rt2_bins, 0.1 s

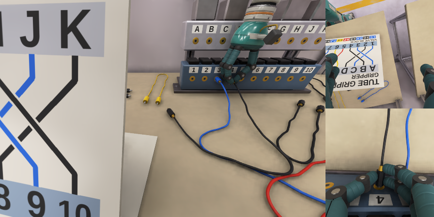R 557 -228 64, -5 6 -100, -12 99 7, 7, tips 0 -12 144, 12 12 147, -12 12 146. L 264 449 371, -1 1 -100, 30 95 1, 126, tips 0 75 145, 12 -74 147, -12 -74 147. Base. Head 0 36. Camera 194 0 203, 81 0 -58, 0 -100 0

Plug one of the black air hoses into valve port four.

0 129 127 128 128 128 128 255 128 128 128 128 128 128 128 128 128 128 128 128 128 128 128 0 128 128 128 128 128 128 128 128 128 128 128 128 128 128
